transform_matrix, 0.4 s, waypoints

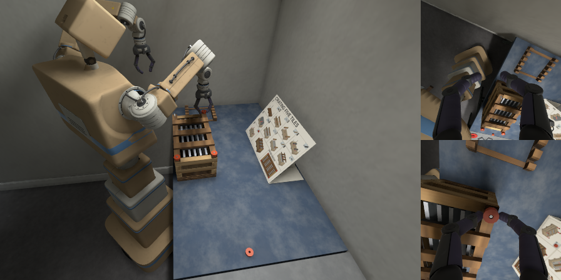R 467 -156 175, 0 0 -100, 86 -51 0, 26, tips 0 -22 146, 0 21 147. L 380 209 350, 0 0 -100, 94 -34 0, 34, tips 0 26 146, 0 -25 146. Base. Camera -279 -758 821, 59 44 -68, 61 -79 2
right matrix: 0.509 0.861 -0.002 0.467 0.861 -0.509 -0.005 -0.156 -0.005 0.001 -1.000 0.175; gripper: 0.026; thumb: 0.000 -0.022 0.146; index: 0.000 0.021 0.147
left matrix: 0.341 0.940 -0.001 0.380 0.940 -0.341 -0.001 0.209 -0.001 -0.001 -1.000 0.350; gripper: 0.034; thumb: 0.000 0.026 0.146; index: 0.000 -0.025 0.146
base: 0.000 0.000 0.000

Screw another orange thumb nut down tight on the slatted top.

right matrix: 0.738 0.674 -0.004 0.467 0.674 -0.739 -0.004 -0.155 -0.006 0.000 -1.000 0.175; gripper: 0.008; thumb: 0.000 -0.010 0.142; index: 0.000 0.005 0.141
left matrix: 0.341 0.940 -0.005 0.380 0.940 -0.341 0.002 0.209 0.000 -0.005 -1.000 0.350; thumb: 0.000 0.025 0.145
base: 0.000 0.000 0.001
